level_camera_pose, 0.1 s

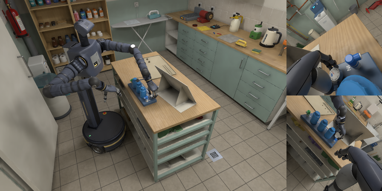R -277 837 1022, 1 100 0, 78 0 63, 96, tips 15 -12 123, 21 106 124, 4 106 125, -13 107 122, -28 104 102. L 30 1022 1244, 1 100 1, -62 0 79, 30, tips 16 -23 124, 24 -68 125, 6 -69 124, -10 -42 56, -22 -41 51. Base. Camera 1930, -3 63 78, 100 5 0
R431709506501600500578500563096t500500500i500500500m500500500r500500500l500500500 L507755561501600501438500579030t500500500i500500500m500500500r500500500l500500500 B500500500

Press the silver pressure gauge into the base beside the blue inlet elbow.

R431709505 L507756561501600501438499579016t502479494i498511497m500511496r500501500
